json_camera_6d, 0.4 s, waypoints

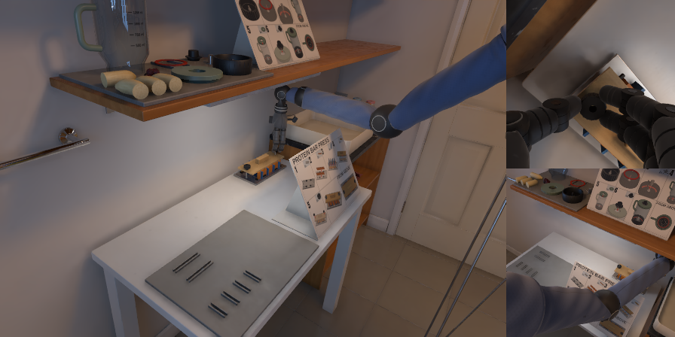R 113 -105 1607, -8 88 46, 10 47 -88, 19, tips 0 -21 176, 15 19 177, -15 21 178. Base. Camera 732, 6 -89 -46
{"arm": {"position": [0.113, -0.105, 1.607], "rotation": [0.992, 0.021, 0.126, 0.102, 0.469, -0.877], "gripper": 0.019, "thumb": [0.000, -0.021, 0.176], "index": [0.015, 0.019, 0.177], "middle": [-0.015, 0.021, 0.178]}, "base": [0.000, 0.000, 0.000]}

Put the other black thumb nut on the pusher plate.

{"arm": {"position": [0.112, -0.096, 1.613], "rotation": [0.992, 0.025, 0.128, 0.102, 0.456, -0.884], "gripper": 0.004, "thumb": [0.000, -0.014, 0.174], "index": [0.015, 0.014, 0.176], "middle": [-0.015, 0.012, 0.175]}, "base": [0.000, 0.000, 0.000]}
